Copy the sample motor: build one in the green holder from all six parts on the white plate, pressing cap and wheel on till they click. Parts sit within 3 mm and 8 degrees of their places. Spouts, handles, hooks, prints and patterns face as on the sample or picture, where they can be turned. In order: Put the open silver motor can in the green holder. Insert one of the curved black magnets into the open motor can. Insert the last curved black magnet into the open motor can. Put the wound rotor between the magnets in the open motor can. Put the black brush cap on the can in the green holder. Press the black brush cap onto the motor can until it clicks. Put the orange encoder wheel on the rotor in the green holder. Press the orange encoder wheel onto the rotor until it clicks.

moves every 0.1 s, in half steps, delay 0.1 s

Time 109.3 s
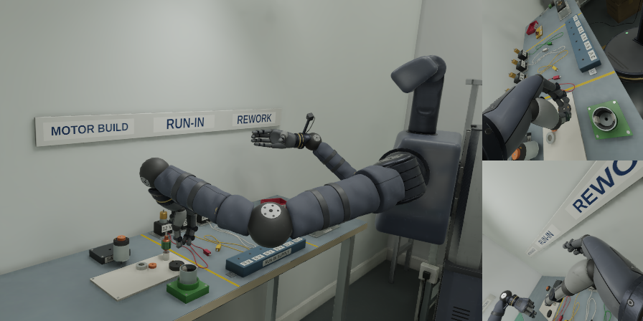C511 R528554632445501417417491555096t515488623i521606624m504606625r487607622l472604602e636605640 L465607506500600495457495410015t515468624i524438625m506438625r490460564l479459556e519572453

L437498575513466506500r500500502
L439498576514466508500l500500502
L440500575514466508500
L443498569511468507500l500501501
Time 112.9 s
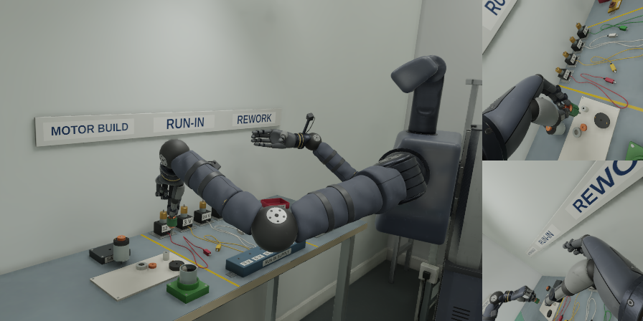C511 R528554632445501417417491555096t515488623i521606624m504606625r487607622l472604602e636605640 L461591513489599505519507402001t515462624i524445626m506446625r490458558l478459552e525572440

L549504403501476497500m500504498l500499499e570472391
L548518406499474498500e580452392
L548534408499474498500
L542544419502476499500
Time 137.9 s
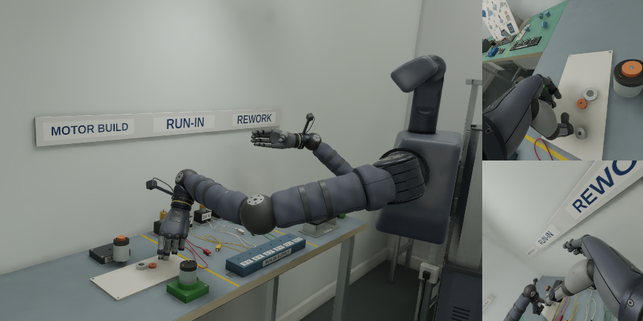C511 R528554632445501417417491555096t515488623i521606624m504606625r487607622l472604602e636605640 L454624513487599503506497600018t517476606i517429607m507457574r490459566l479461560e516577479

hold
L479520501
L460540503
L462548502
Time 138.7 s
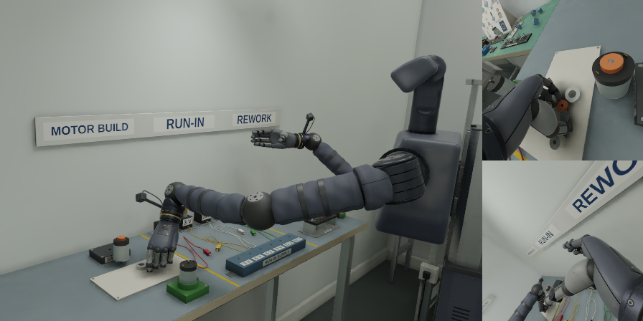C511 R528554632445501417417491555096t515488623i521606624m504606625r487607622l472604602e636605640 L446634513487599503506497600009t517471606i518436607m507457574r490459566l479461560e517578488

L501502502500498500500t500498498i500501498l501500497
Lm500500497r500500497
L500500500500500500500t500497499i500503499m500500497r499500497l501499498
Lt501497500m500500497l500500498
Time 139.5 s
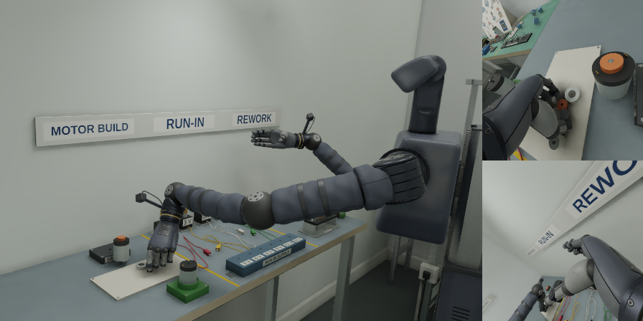C511 R528554632445501417417491555096t515488623i521606624m504606625r487607622l472604602e636605640 L446634514487599503506498600008t518469606i518436607m507457566r490459559l479460554e517578488

L502474499500502500500t500496499i500504499m500500497r500499497l500499498
L502448496500508500500m500499498r500499498l500499498
L510432489500518500500i501504498e490478441
L518428480500530500500
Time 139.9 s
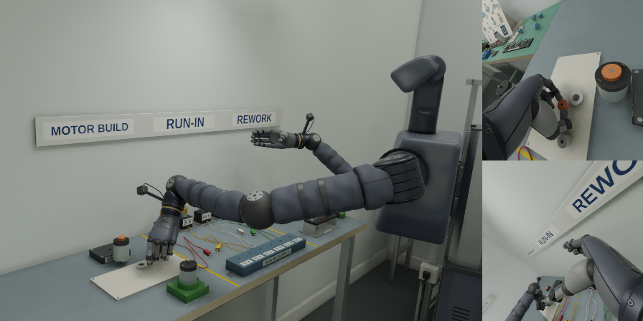C511 R528554632445501417417491555096t515488623i521606624m504606625r487607622l472604602e636605640 L447625513487599504513498599008t518469606i518436607m507456563r490458557l478459551e516575481

L530434468500534500500m500499499r499499499
L538442459500534500500
L545454454500536500500
L552464450501536497500
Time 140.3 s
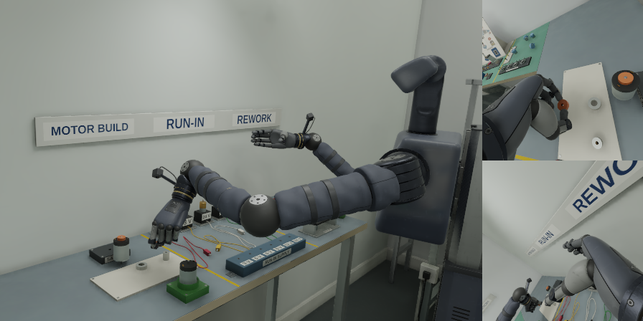C511 R528554632445501417417491555096t515488623i521606624m504606625r487607622l472604602e636605640 L455612505487599507538498592009t518469606i518436607m507455562r490457556l478458551e517572459

L554474447501536497500
L555484444500536500500e539480397
L555494444500536500500e545472401
L556506446501534497500
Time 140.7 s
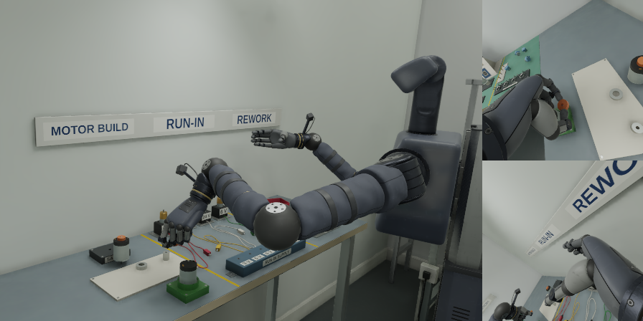C511 R528554632445501417417491555096t515488623i521606624m504606625r487607622l472604602e636605640 L467608492490599510562498579009t518469606i518436607m507455562r489457556l478458551e526568437

L546518456502530499500
L533526469500524500500
L516520484500514500500
L504508495
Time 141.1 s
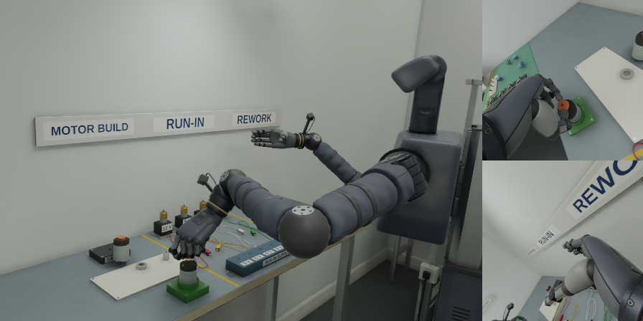C511 R528554632445501417417491555096t515488623i521606624m504606625r487607622l472604602e636605640 L474612485492599512575498566009t518469606i518436607m507455562r489457556l478458551e534565424

hold
hold
L502502499499498498500
L502506499
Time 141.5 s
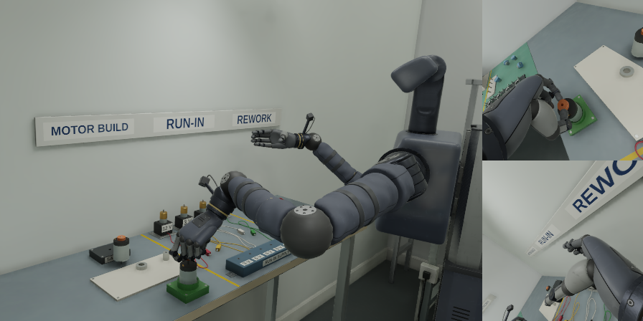C511 R528554632445501417417491555096t515488623i521606624m504606625r487607622l472604602e636605640 L475613485493599512575498566009t518469606i518436607m507455562r489457556l478458551e534565424

L503506501
L503504501
L500504500
hold
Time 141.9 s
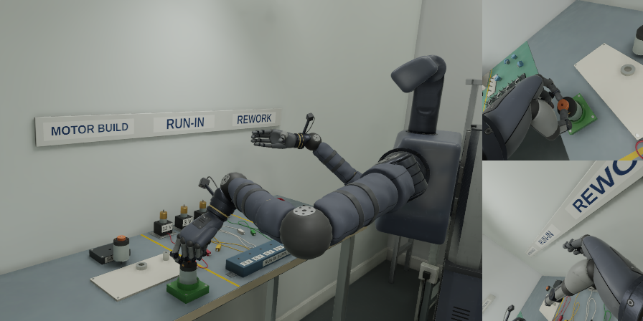C511 R528554632445501417417491555096t515488623i521606624m504606625r487607622l472604602e636605640 L475614485493599512574498567009t518469606i518436607m507455562r489457556l478458551e534565424

L500502500
L499504498
L500508500
L502508499
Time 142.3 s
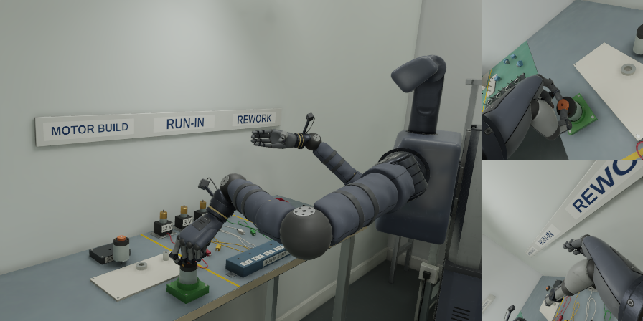C511 R528554632445501417417491555096t515488623i521606624m504606625r487607622l472604602e636605640 L475615485493599512574498567009t518469606i518436607m507455562r489457556l478458551e534565424

hold
L500502500
hold
hold
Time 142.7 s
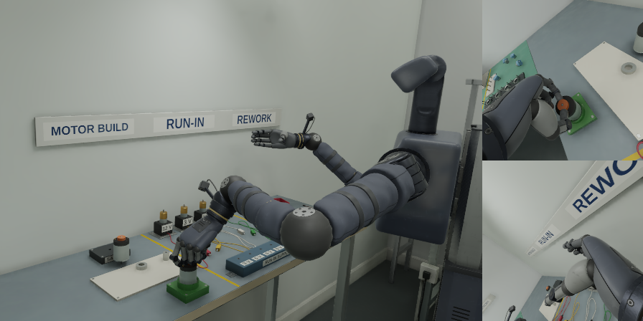C511 R528554632445501417417491555096t515488623i521606624m504606625r487607622l472604602e636605640 L475616485493599512574498567009t518469606i518436607m507455562r489457556l478458551e534566424

L500498500t500497499
Lt500499500i500501500
Lt500501500i500499500
Lt500502500i500498500
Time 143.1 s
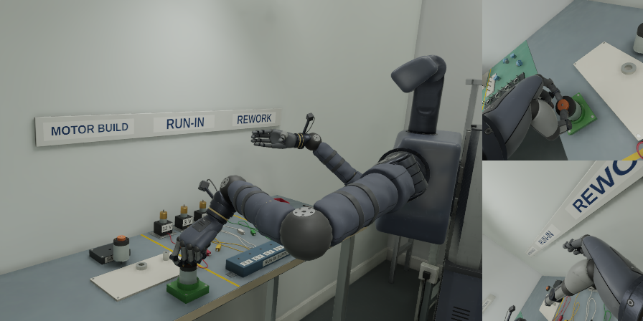C511 R528554632445501417417491555096t515488623i521606624m504606625r487607622l472604602e636605640 L475615485493599512574498567010t518470606i518435607m507455562r489457556l478458551e534566424

L500498500t500504501i500497500
L500494500
L500486500t500502500m500501502r500501502l500501501
L500482500t500495499i500504500m500502512r501502510l501503509
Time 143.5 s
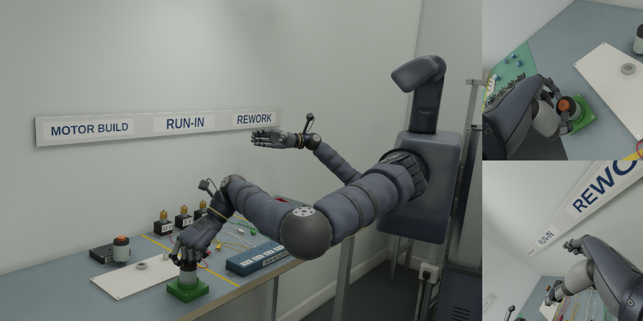C511 R528554632445501417417491555096t515488623i521606624m504606625r487607622l472604602e636605640 L475614485493599512574498567015t518474607i518433607m507455563r490458556l478459551e534565424

L500488500
L498496501i500505501r500501507l501501506
Lt500498500i500505500
Li501505500
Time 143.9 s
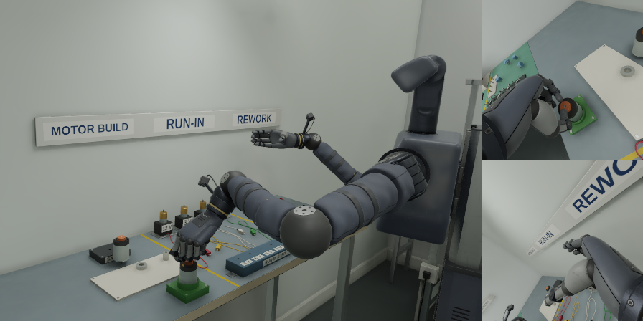C511 R528554632445501417417491555096t515488623i521606624m504606625r487607622l472604602e636605640 L474612485493599512574498567006t518468606i518438608m507457574r490460566l479461560e534565425

Lt500499500i501505500
Lt500497500i501505500
Lt500497500i500505500
Lt500496500i500505500
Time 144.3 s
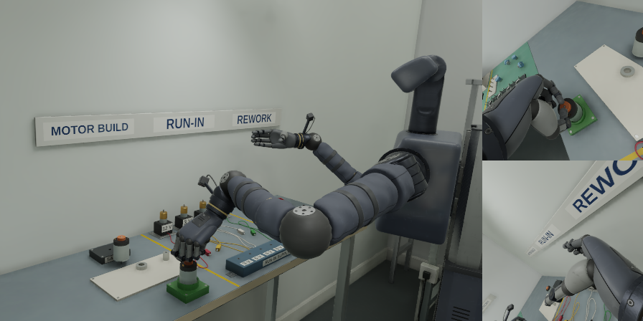C511 R528554632445501417417491555096t515488623i521606624m504606625r487607622l472604602e636605640 L474612485493599512574498567000t518466606i519445608m507457574r490460566l479461560e534565425

Lt500497500i500505500
L500502500t500497500
L500506500501500502500t500497500
L500510500t500496500
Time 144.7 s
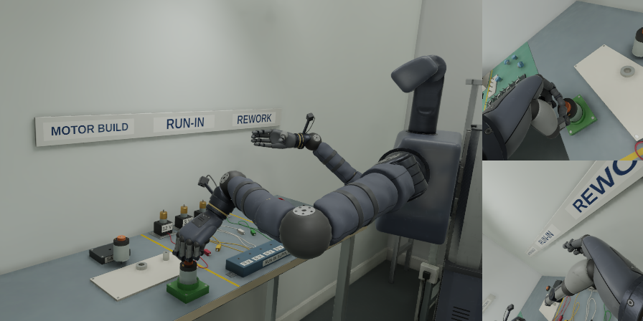C511 R528554632445501417417491555096t515488623i521606624m504606625r487607622l472604602e636605640 L474613485492599512574498567000t518462607i519449608m507457574r490460566l479461560e534565425

L501510497t500496500
L502512499t500496500
L500518500t500499499i500502499
L500522500t500497498i501505497m500500498r500500498l500499498
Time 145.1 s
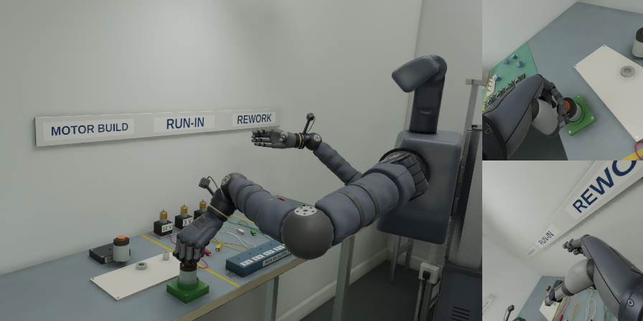C511 R528553632445501417417491555096t515488623i521606624m504606625r487607622l472604602e636605640 L474614485491599512574498567000t518460606i519448608m507457574r490460566l479461560e534565424

L499526498t501494497i502507496m500500497r500500497l501500497
L499530498m500500497l501500497
L499532498i500506498m500500497r500500497l501500497
L499536498i498504500m500500497r500500497
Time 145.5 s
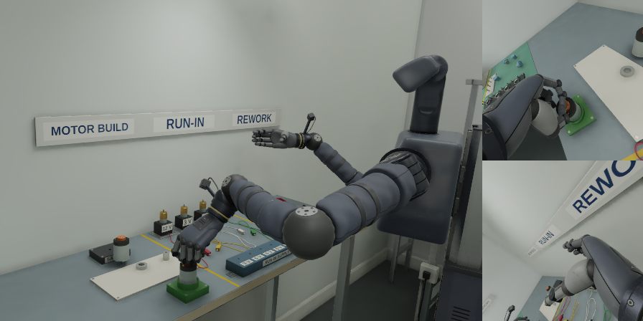C511 R529553632445500417417491555096t515488623i521606624m504606625r487607622l472604602e636605639 L475614485490599513574499567000t518460604i523451605m507457571r490460563l479461556e535566424

L499542498m500500497l500500498
L499546498i498504499m500500497r500500497l500500498
L495504499500500500500t502495500i499504500m500500497l500500498
Lt501497501i499503501m500500497r500499498l500499498
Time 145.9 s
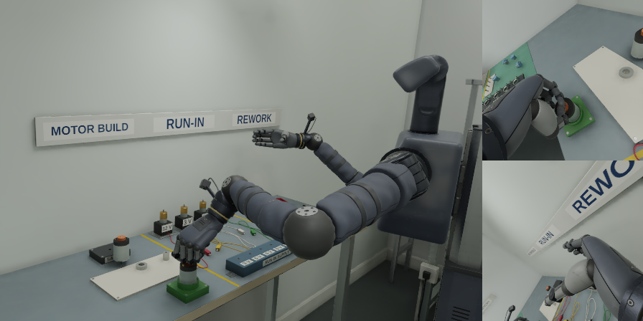C511 R529554633445500417417491555096t515488623i521606624m504606625r487607622l472604602e636605639 L474614486490599512574499567000t516460605i520450606m507457567r490460559l479461553e535566424

L493508497502500499500m500499499r500498499l500499500
Lr500498500
L499508498t501496499m500499501r500499501
Lm500500502l500500501
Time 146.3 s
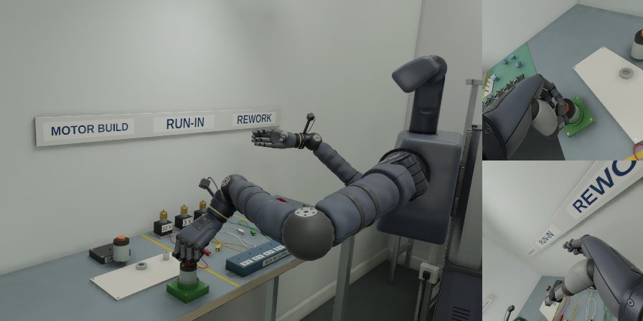C511 R528553632445501417417491555096t515488623i521606624m504606625r487607622l472604602e636605640 L474614486489599513574499567000t517461605i520451606m507456566r490458559l479460553e535566424

L499506498m500500501
L499500498t502495498i501504498r500500499
L499492498t502494498m500500498l500499499
L499480498t501493497i501505497r499499498l500499498
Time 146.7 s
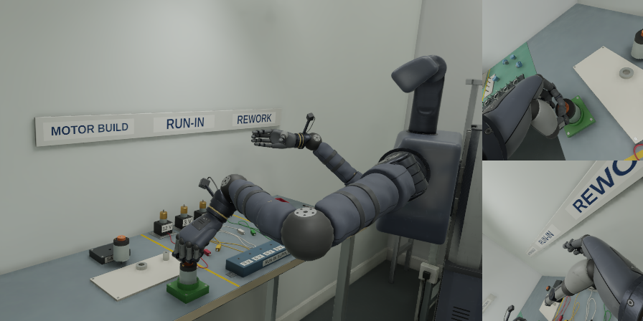C511 R528554632445501417417491555096t515488623i521606624m504606625r487607622l472604602e636605640 L474613485490599513574499567000t517461606i520451607m507456566r490458559l478459554e535565424

L500476500t501495498i500504498m500499498
L500484500t501494497
Lt501493497i501505497r500500499
Lm500500499
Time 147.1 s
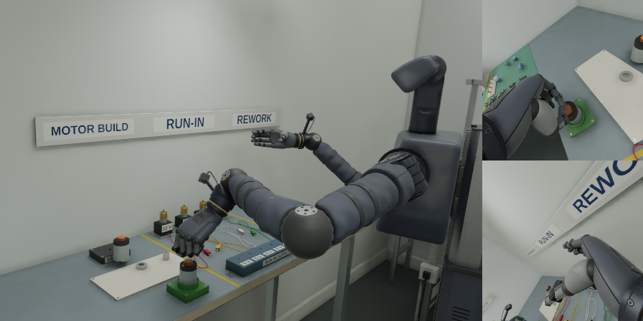C511 R528554632445501417417491555096t515488623i521606624m504606625r487607622l472604602e636605640 L473610485490599513574499567000t517461606i519450607m507455564r490458557l478459552e535565424

L500500500r500499499l500500499
L503496498501500502500i501505497
L513482487508500509500t501502505i499496506m500500502r500500502l501500501
L525468476515500514500t499522515i497478514m500503505r501504504l501502506
L533458466520500518500t498532516i495463515m499501505r501504506l501502507
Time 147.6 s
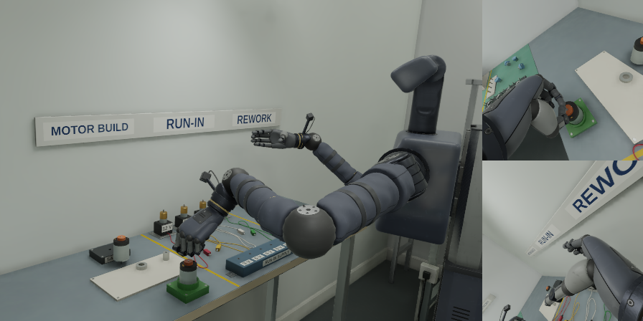C511 R528554632445501417417491555096t515488623i521606624m504606625r487607622l472604602e636605640 L475607484486597517574499567000t517462609i519448611m507455565r490457558l478459552e539561418

L538458463522500522500t498530510i497469509m499501508r500501506
L537458464522500522500t499518504i499481503l501501503
L533464469517500518500t500507501r500499503l500500502
L520480483511500510500m500499502r500500502l500500501
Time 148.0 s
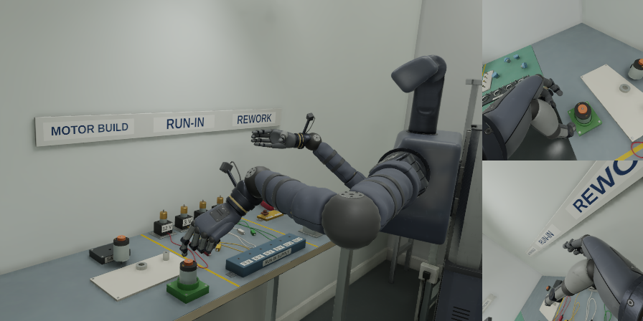C511 R528553632445501417417491555096t515488623i521606624m504606625r487607622l472604602e636605640 L482598476471590532574500567045t515495623i515412624m506457573r490460564l479461559e555547406

hold
hold
L497502499
hold
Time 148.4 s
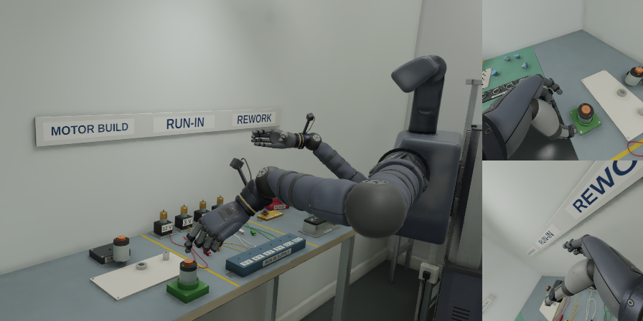C511 R528554632445501417417491555096t515488623i521606624m504606625r487607622l472604602e636605640 L484597475468588535574500567047t515496623i515411624m506456575r490460566l479461560e557546406

hold
hold
hold
hold
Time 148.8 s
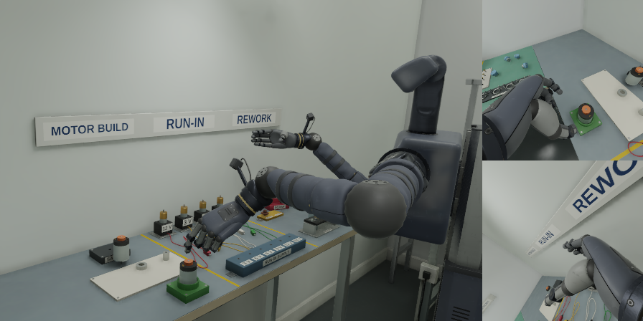C511 R528554632445501417417491555096t515488623i521606624m504606625r487607622l472604602e636605640 L484596475469588535574500567047t515496623i515411624m506456575r490460566l479461560e557546405

hold
hold
hold
hold
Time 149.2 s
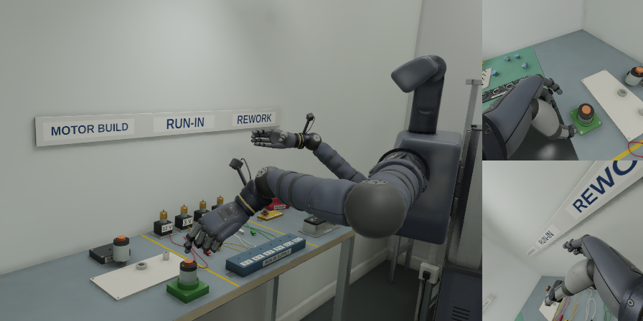C511 R528554632445501417417491555096t515488623i521606624m504606625r487607622l472604602e636605640 L484596475469588535574500567047t515496623i515411624m506456575r490460566l479461560e557546405

hold
hold
hold
hold
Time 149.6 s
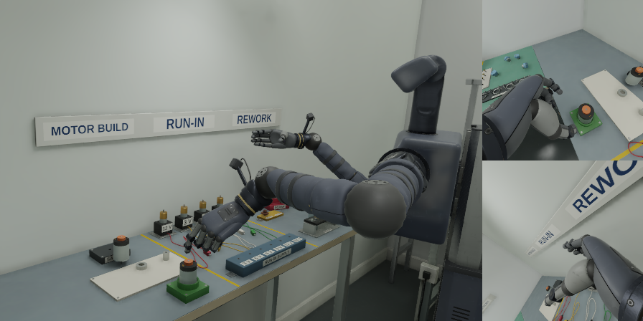C511 R528554632445501417417491555096t515488623i521606624m504606625r487607622l472604602e636605640 L484597475469588535574500567047t515496623i515411624m506456575r490460566l479461560e557546405

done
